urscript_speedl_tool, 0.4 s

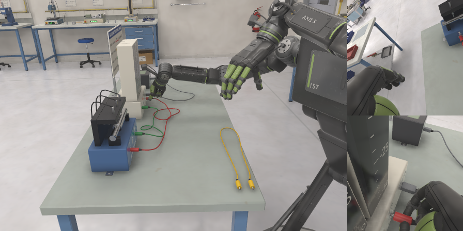R -144 529 1364, -44 90 -8, 4 10 99, 2, tips 17 34 105, 18 57 108, 6 45 63, -11 43 56, -22 42 51. L 181 258 725, 0 100 0, 91 0 41, 96, tips 15 12 123, 21 -106 124, 4 -106 125, -13 -107 122, -28 -104 102. Base. Camera 1446, -1 41 91, 100 3 0

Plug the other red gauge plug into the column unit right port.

speedl(in_tool([0.010, -0.004, 0.005, -0.02, 0.00, 0.04]), a=5) # right
rq_move(255) # right
set_thumb([0.005, 0.030, -0.022]) # right
set_index([0.007, -0.026, -0.026]) # right
set_middle([0.000, 0.000, 0.000]) # right
set_ring([0.000, 0.000, 0.000]) # right
set_little([0.000, 0.000, 0.000]) # right
speedl(in_tool([0.000, 0.000, 0.000, 0.00, 0.00, 0.00]), a=5) # left
rq_move(0) # left
set_thumb([0.000, 0.000, 0.000]) # left
set_index([0.000, 0.000, 0.000]) # left
set_middle([0.000, 0.000, 0.000]) # left
set_ring([0.000, 0.000, 0.000]) # left
set_little([0.000, 0.000, 0.000]) # left
set_base([0.000, 0.000, 0.000])
